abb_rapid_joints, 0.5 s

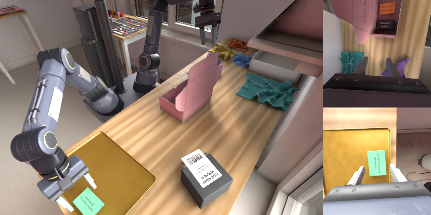R joints 15 28 -23 61 4 71 -43, 524 -510 57, 25 3 -97, 11 -99 0, 70. L joints 8 -2 13 77 -10 86 -91, 424 278 249, 34 -17 -92, -94 0 -34, 50. Torso joints 249. Base. Camera 854 -476 606, -52 51 -68, 72 70 -3
T_ROB_R: MoveAbsJ [15.0,27.5,-22.8,61.0,4.0,70.8,-43.0], vmax, fine, tool0;
T_ROB_R: g_MoveTo 69.9;
T_ROB_L: MoveAbsJ [7.6,-2.3,13.0,76.8,-10.3,86.2,-90.7], vmax, fine, tool0;
T_ROB_L: g_MoveTo 50.4;
Set_torso [249.1];
Set_base [0.0,0.0,0.0];

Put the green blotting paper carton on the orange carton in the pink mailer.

T_ROB_R: MoveAbsJ [13.4,29.2,-24.6,65.1,5.5,65.4,-43.2], vmax, fine, tool0;
T_ROB_L: MoveAbsJ [7.7,-2.4,12.9,77.0,-10.3,86.0,-90.8], vmax, fine, tool0;
Set_torso [250.2];
Set_base [0.0,0.1,0.0];
